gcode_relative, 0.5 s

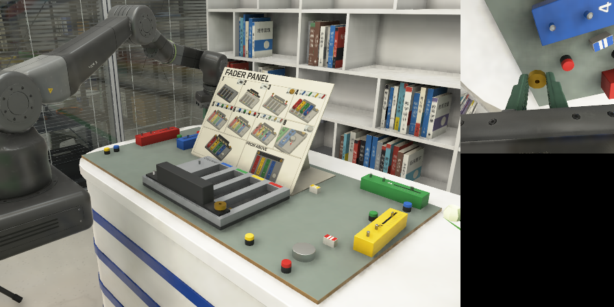R 797 265 56, 5 20 -98, -97 22 0, 24. Base. Camera -119 -880 465, 62 70 -34, 75 -67 -1

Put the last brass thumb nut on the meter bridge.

G91 G1 X-113.5 Y-23.9 Z31.1 A0.3 B0.1 C43.7 S0.0
